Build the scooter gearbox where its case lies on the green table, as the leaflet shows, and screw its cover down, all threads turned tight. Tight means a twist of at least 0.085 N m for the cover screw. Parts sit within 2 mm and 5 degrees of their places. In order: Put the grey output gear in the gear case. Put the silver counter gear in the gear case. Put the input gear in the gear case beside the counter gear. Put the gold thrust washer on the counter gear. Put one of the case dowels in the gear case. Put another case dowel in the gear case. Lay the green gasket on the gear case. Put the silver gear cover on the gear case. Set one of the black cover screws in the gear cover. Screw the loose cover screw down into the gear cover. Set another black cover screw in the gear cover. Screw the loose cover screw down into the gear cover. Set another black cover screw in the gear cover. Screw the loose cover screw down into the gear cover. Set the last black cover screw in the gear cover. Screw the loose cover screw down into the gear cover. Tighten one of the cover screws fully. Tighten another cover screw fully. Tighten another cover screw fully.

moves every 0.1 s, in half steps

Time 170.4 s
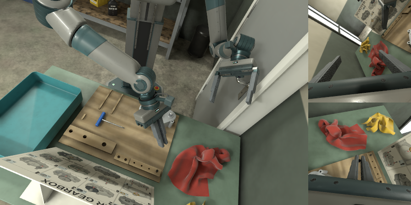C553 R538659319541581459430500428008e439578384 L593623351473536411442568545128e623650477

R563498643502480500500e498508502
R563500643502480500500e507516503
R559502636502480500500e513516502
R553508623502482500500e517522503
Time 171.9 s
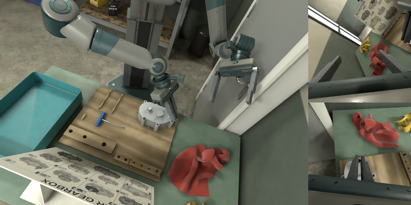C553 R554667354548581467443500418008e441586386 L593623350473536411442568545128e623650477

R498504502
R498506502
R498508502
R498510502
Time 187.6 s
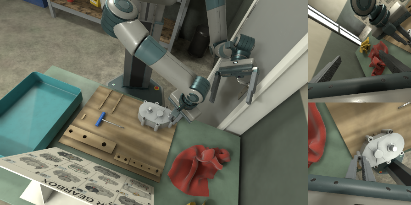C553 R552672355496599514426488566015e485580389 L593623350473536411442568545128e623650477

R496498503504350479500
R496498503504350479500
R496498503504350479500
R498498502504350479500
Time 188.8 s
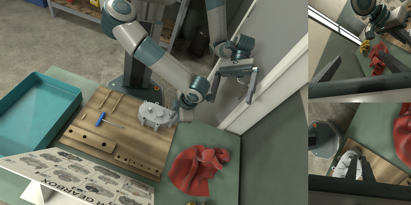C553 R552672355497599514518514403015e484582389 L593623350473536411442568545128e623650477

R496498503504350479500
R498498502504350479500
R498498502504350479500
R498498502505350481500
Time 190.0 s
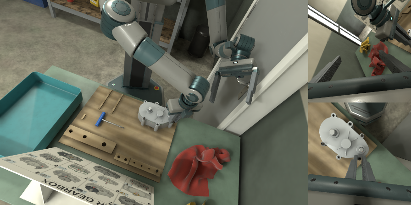C553 R553673355497599514596499526015e484582389 L593623350473536411442568545128e623650477

R496496503499546506485
R496496503496592513500
R496496503495630519500
R496496503496644521500
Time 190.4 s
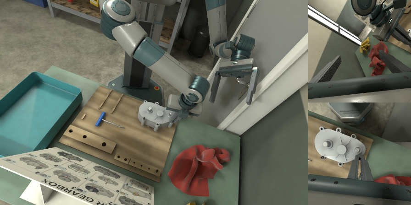C553 R553673355497599514598506480008e484582389 L593623350473536411442568545128e623650477

R496496503496648521500
R496496503496650521500
R496498503496650521500
R496498503496650521500
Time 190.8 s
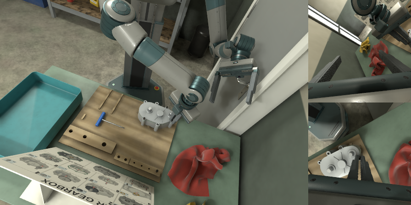C553 R553673355497599514551513415008e484582389 L593623350473536411442568545128e623650477

R496498503496650521500
R496498503496650521500
R496498503496650521500
R496498503496650521500
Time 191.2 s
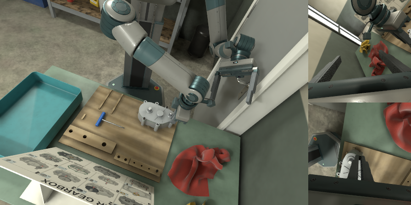C553 R553673355497599513471512405008e484582389 L593623351473536411442568545128e623650477

R496498503496650521500
R496498503496650521500
R496498503496650521500
R496498503496650521500
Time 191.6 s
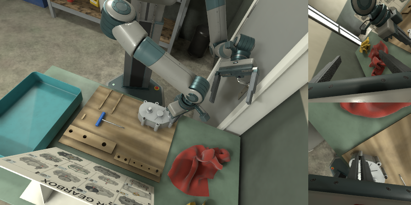C553 R553673355497599514410503457008e484582389 L593623350473536411442568545128e623650477

R496498503496650521500
R496498503496650521500
R496498503496650521500e511494502
R496498503496650523500
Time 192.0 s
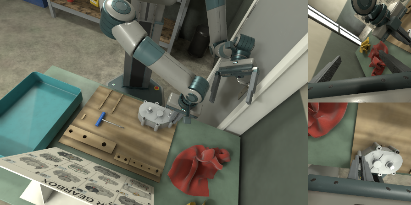C553 R553673355498599514404494527008e484581388 L593623350473536411442568545128e623650477

R496498503496650523500
R496498503496650523500
R496498503496650521500
R496498503496650521500
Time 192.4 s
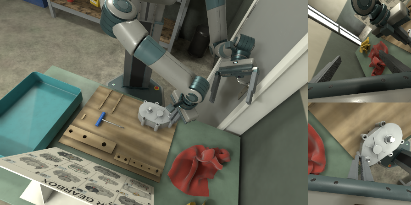C553 R552673355497599513466486593008e485580388 L593623351473536411442568545128e623650478

R496498503496646521500
R496498503497612517500
R496498503498568511500
hold
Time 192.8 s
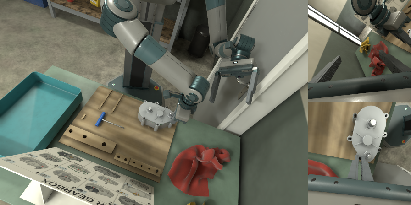C553 R552673355497599513521488597008e485580388 L593623351473536411442568545128e623650478

hold
hold
hold
R496498503503454493510
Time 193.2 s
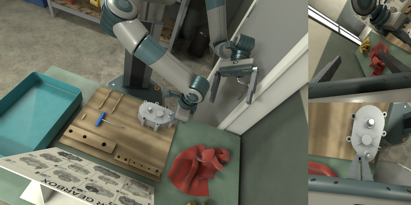C553 R552673355497599513525488596008e485580388 L593623351473536411442568545128e623650477

R496498503504408489507
R498498502505370483500
R499498504505356481500
R498498502504352479500
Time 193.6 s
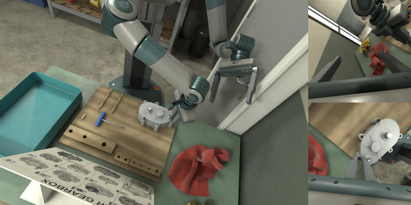C553 R552673355496599514459486590015e485580389 L593623350473536411442568545128e623650477

R498498502504350479500
R498498502504350479500
R498498502504350479500
R498498502504350479500
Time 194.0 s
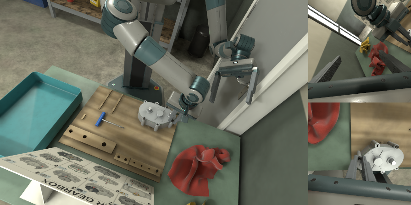C553 R552673355497599514405492531015e485581389 L593623350473536411442568545128e623650477

R498496502504350479500
R496496503504350479500
R496498503504350479500
R496498503504350479500
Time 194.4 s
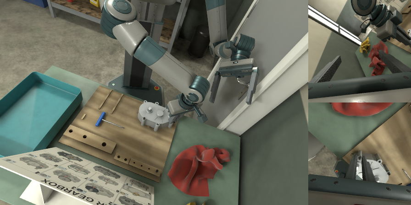C553 R552673355497599513413504451015e485581389 L593623351473536411442568545128e623650477

R498498502506350479500
R498498502505350481500
R498498502505350481500
R498498502504350479500
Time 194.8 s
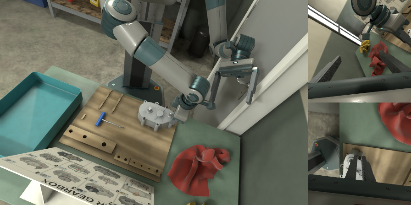C553 R552673355496599513477512403015e485582389 L593623350473536411442568545128e623650477

R498496502506350479500
R496496503506350479500
R496496503504350479500
R498498502504350479500
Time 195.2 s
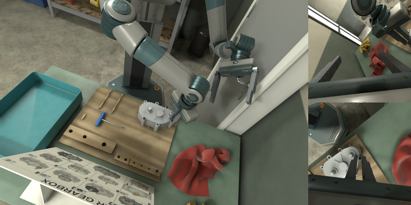C553 R552673355497599514557513419015e485582389 L593623350473536411442568545128e623650477

R498498502504350479500
R498498502504350479500
R498498502505350481500
R496498503505354481500
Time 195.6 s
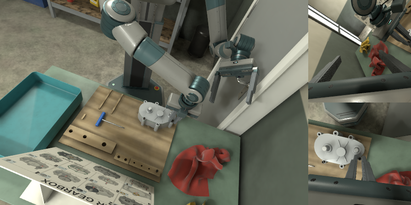C553 R552673355497599513599505487015e484582389 L593623350473536411442568545128e623650477

R498498502503388485500
R498498502503432491500
hold
hold
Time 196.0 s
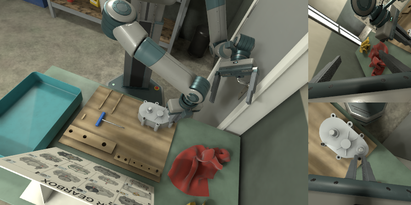C553 R553673355496599514597500526015e485582389 L593623350473536411442568545128e623650477

hold
hold
R496498503499546504485
R496498503496592511500
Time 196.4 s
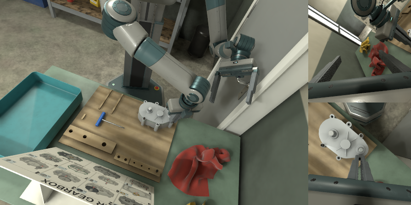C553 R553673355497599514599501517008e485582389 L593623350473536411442568545128e623650478

R496498503495630517500
R496496503496644521500
R496498503496648521500
R496498503496650521500
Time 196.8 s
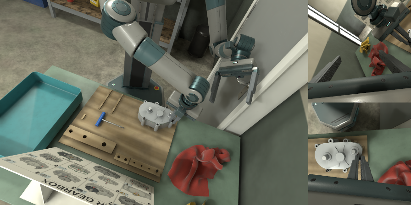C553 R553673355497599514581510443008e484582389 L593623350473536411442568545128e623650477

R496498503494650521500
R496498503496650521500
R496498503496650521500
R496498503496650521500
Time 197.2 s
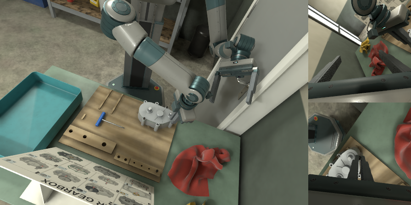C553 R553673355497599513512514402008e484582389 L593623351473536411442568545128e623650478

R496498503496650521500
R496498503496650521500
R496498503496650521500
R496498503496650521500
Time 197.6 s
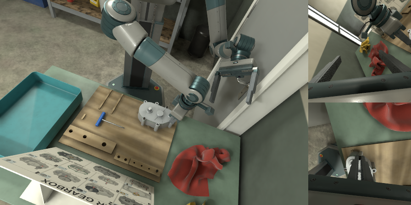C553 R553673355497599514435508425008e484582389 L593623350473536411442568545128e623650477

R496498503496650521500
R496498503496650521500
R496498503496650521500e510492500
R496498503494650521500
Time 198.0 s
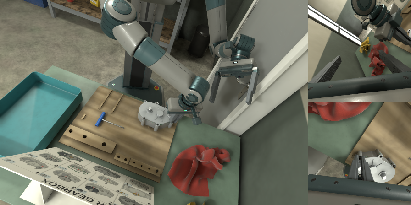C553 R553673355497599514401499486008e485582389 L593623350473536411442568545128e623650477

R496498503494650521500
R496498503494650523500
R496498503496650521500
R496498503496650521500
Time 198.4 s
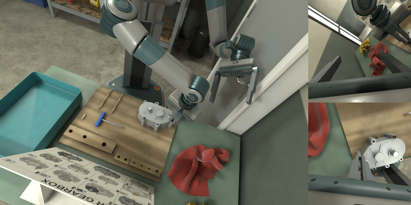C553 R553673355497599513430489571008e485580388 L593623351473536411442568545128e623650477

R496498503496650521500
R496498503496650521500
R496498503498648521500
R496498503497614517500
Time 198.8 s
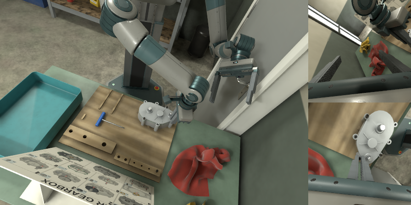C553 R552673355497599513496487599008e485579388 L593623351473536411442568545128e623650477

R496498503500568510500
hold
hold
hold
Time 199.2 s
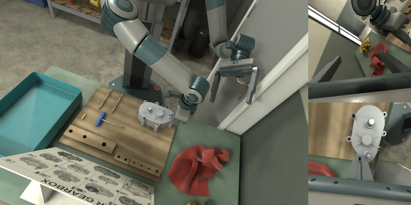C553 R552673355497599514525488596008e485579388 L593623351473536411442568545128e623650477

hold
hold
R496498503501458494510
R496498503502414489507
R496498503503378483500
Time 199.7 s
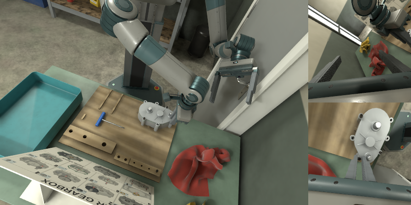C553 R552673355497599513500487599015e485579388 L593623350473536411442568545128e623650477

R499496504505364481500
R499496504505360481500
R498496502505358481500
R498498502505358481500
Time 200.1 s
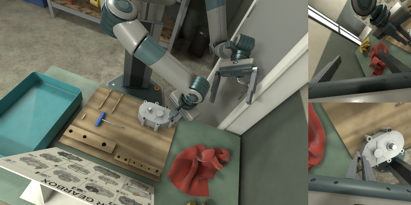C553 R552673355497599514430488571015e485580388 L593623350473536411442568545128e623650477

R498498502505358481500
R498498502505358481500
R498498502504358479500
R498498502504358479500
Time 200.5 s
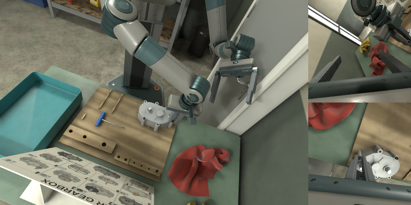C553 R552673355496599514400496501015e485581389 L593623350473536411442568545128e623650477

R496498503504358479500
R496498503505358481500
R496498503505358481500
R498498502505360481500
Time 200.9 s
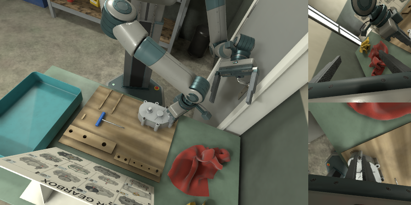C553 R552673355496599514429507430015e485581389 L593623350473536411442568545128e623650477

R498498502505366481500
R498498502503402485500
hold
hold
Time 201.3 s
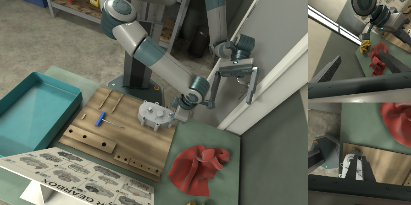C553 R552673355497599514473512405015e485582389 L593623350473536411442568545128e623650477

R498498502500494500500
hold
hold
hold
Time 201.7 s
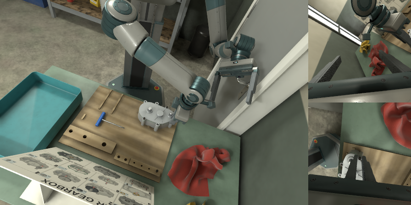C553 R553673355496599514474512404015e485582389 L593623350473536411442568545128e623650477

R496496503499540504485
R496496503496582511500
R496496503495616515500
R496496503495628517500
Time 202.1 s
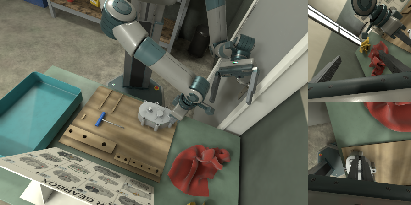C553 R553673355497599513437508423008e485582389 L593623350473536411442568545128e623650477

R496498503495632517500
R496498503497632519500
R496498503495634519500
R496498503495634519500
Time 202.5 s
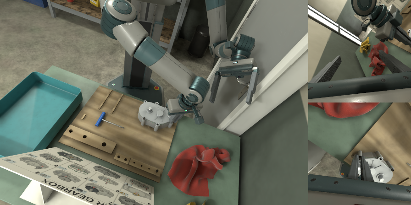C553 R553673355497599514401499484008e485581389 L593623351473536411442568545128e623650477

R496498503495634519500
R496498503495632519500
R496498503495632519500
R496498503495626519500
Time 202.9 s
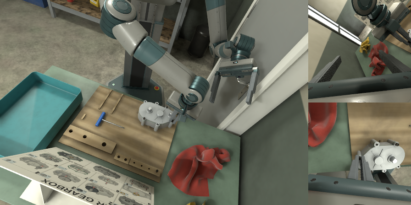C553 R553673355497599513417490554008e484581388 L593623351473536411442568545128e623650477

R496498503499592514500
R496498503499554508500
hold
hold
